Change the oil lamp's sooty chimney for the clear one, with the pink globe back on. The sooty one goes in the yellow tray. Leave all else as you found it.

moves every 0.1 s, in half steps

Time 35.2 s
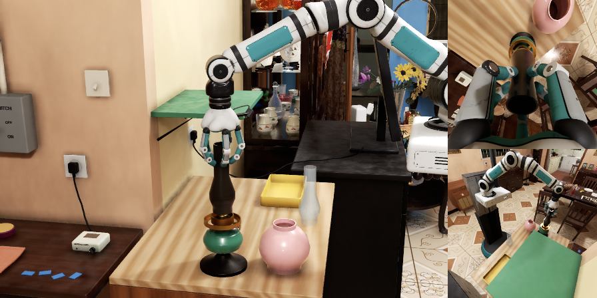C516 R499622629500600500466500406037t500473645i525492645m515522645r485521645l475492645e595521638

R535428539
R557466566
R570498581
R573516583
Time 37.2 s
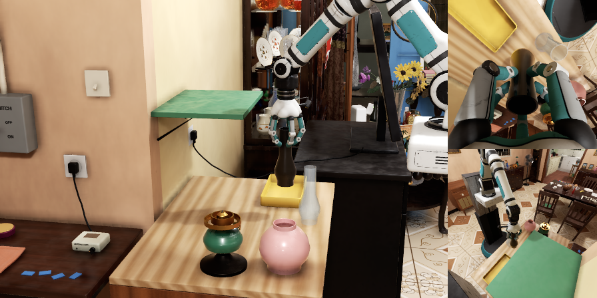C516 R553635721500600499466499406037t500473645i525492645m515522645r485521645l475492645e618508676

R519526607
R519526607
R519526607
R519530602
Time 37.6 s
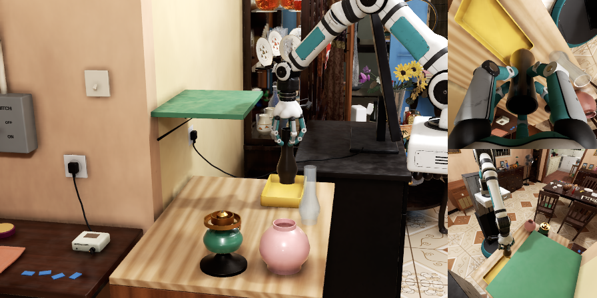C516 R556642744500600499466499406037t500473645i525492645m515522645r485521645l475492645e616517689

R516546587
R513562568
R508562538t500516492r513483489l522504489
R503548512
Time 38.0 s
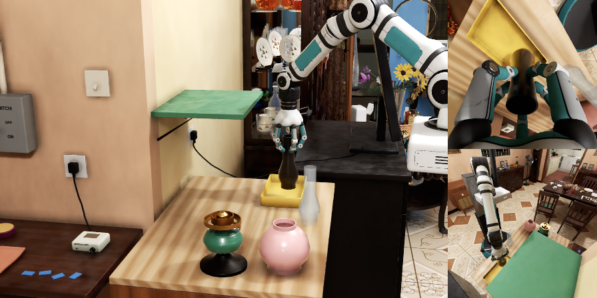C516 R559654759500600499466499406037t500473645i525492645m515522645r485521645l475492645e613529699

R502522499
R502504496
hold
hold
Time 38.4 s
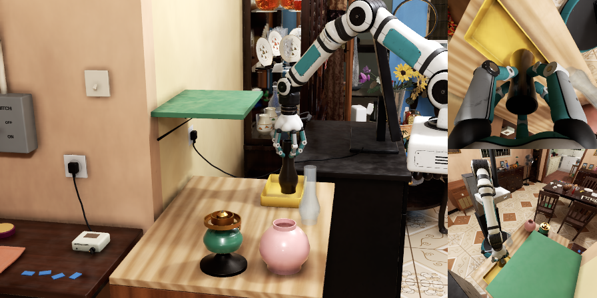C516 R559657759500600500466500406037t500473645i525492645m515522645r485521645l475492645e612530700

hold
hold
R501498497
R499498496
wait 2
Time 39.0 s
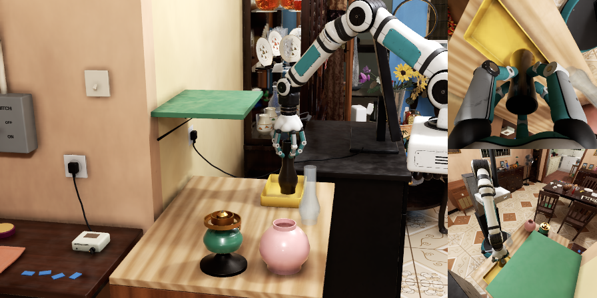C516 R559657759500600500466500406037t500473645i525492645m515522645r485521645l475492645e612530700

hold
R502512499
R502528499
R503532498m489482490
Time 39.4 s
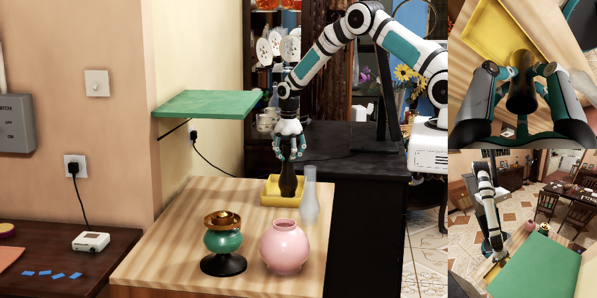C516 R559662759500600500466500406037t500473645i525492645m515522645r485521645l475492645e611532701

R502522499
R502512499
hold
hold
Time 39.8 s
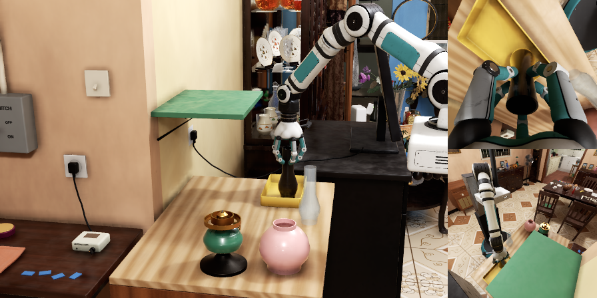C516 R559664759500600500466500406037t500473645i525492645m515522645r485521645l475492645e611534702

hold
Rt500508496i487505493m494490495r507491495l511502495
R502498499t500499500i499500500m500499500r500499500l501500500
Ri501500500m500501500r500501500l499500500
R502496499m500501500r500501500
Rt500500499m500501500r500501500
R502490499t500499500i500500499m501500500r499500500l499499500
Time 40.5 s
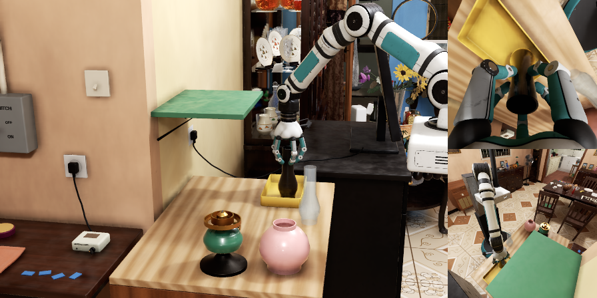C516 R559663759500600500466500406042t500471645i527491645m517524646r484523646l473492645e611534702

R502474499t500495500i505499500m503503500r497504500l495498500
R503454498t500489501i511497500m506508500r493509500l489496500
R504430495t500487501i514496501m508510501r492511501l487496501
R503408491t500487501i513495501m508511501r492512501l487496501
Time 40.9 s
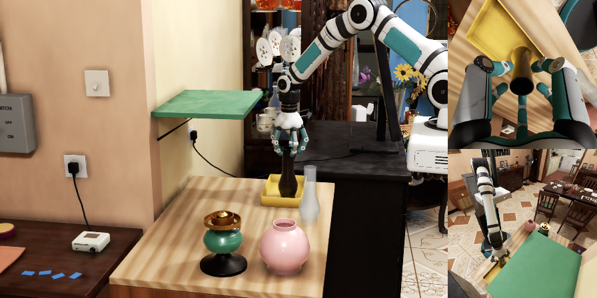C516 R559652759500600500466500406063t500460646i538488646m523531646r477531646l462488646e613528699

R505400475t500490501i511496501m507509501r493510501l489496501
R512410452
R517440424m503504500
R523472404
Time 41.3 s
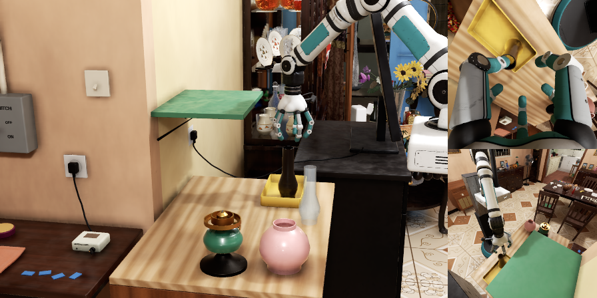C516 R561637749499600501466500406080t500452647i546485646m528538647r472539647l454485647e619515689

R525500395t500499500
R525514395
R525522395
R525524395
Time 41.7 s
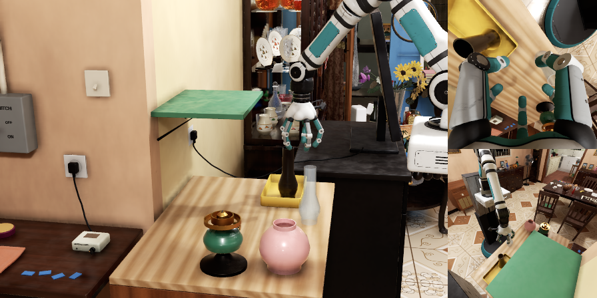C516 R566640724500600501466501406082t500451647i546485646m529539647r472540647l454485647e623506679

R524522398
R523520406
R518516429
R514510452
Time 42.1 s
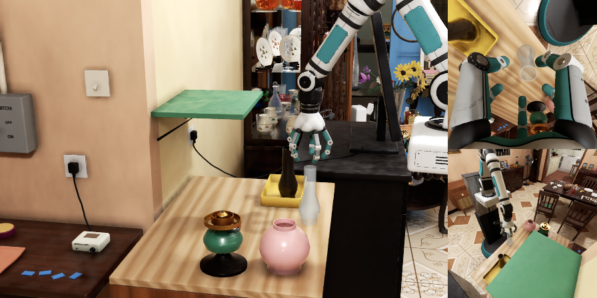C516 R570644706500600501466501406082t500451647i546485646m529540647r472540647l454485647e624502671

R508504476
R503500491
R503500498
hold
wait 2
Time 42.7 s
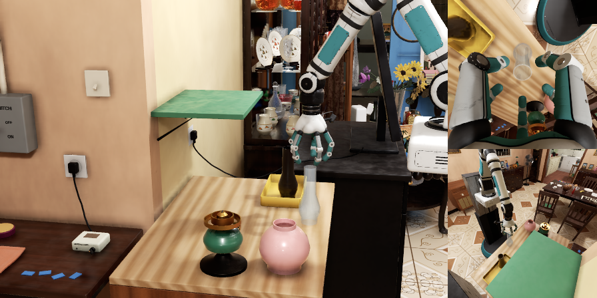C516 R571645704500600500466500406082t500451647i546485646m529540647r472540647l454485647e624502670

hold
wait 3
R504514502t500504500i497501500m498497500r502497500l503501500
R507532503t500507500i494502500m496494500r504494500l507502500
R507548503t500510500i490503500m494492500r506491500l510503500
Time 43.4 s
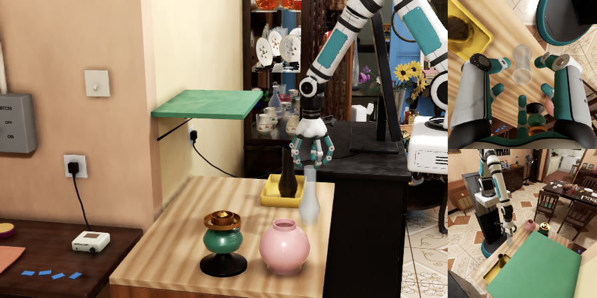C516 R571649704500600500466500406073t500456647i543486647m527536647r474536647l457486647e622503671

R504558502t500511500i489504500m493491500r507490500l511504500
R503560501t500511500i489504500m493491500r507490500l511504500
R502556499t500512500i489504500m493490500r507490500l511504500
R502542499t500506500i490503500m494491500r504495500l510503500
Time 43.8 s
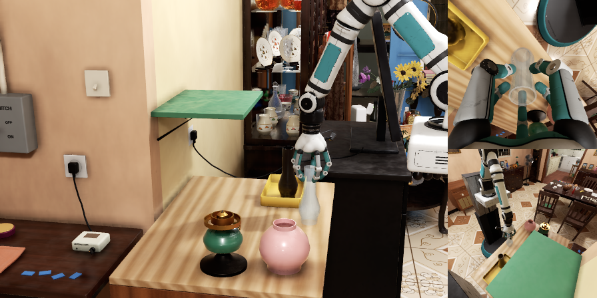C516 R572662704500600500466500406046t500470647i530490647m519526647r482525647l470490647e615510676

R503528501t500506500i495501500m497496500r504495500l505502500
R503512501t500501499i499500499r501498499l502500499
R503504501t500505498i495502497m496495497r504494497l506502497
Rt500509496i489504495m492489494r508489494l512504494
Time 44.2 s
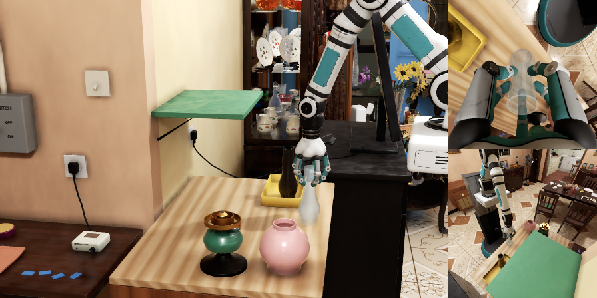C516 R572665704500600500466500406040t500473646i526491646m517523646r484522646l474492646e613512678

Rt500511495i486505493m491487492r510487492l515505493
Rt500513494i483506492m489484491r511484491l518506491
Rm489485491r511485491
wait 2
R502480499
R501456497
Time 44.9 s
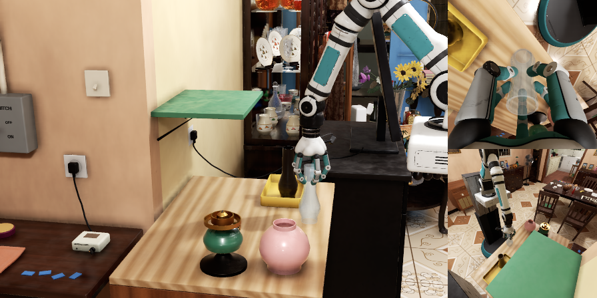C516 R572664704500600500466500406038t500474646i525492645m516522646r485521646l475492646e613512677

R493430490
R482412480
R467410464
R453422450
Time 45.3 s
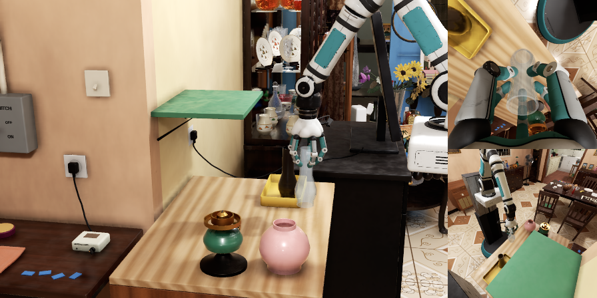C516 R566645699500600501466500406038t500474646i525492645m516522646r485521646l475492646e621503669

R440440437l517504492
R433454429
R431462428
R431462428
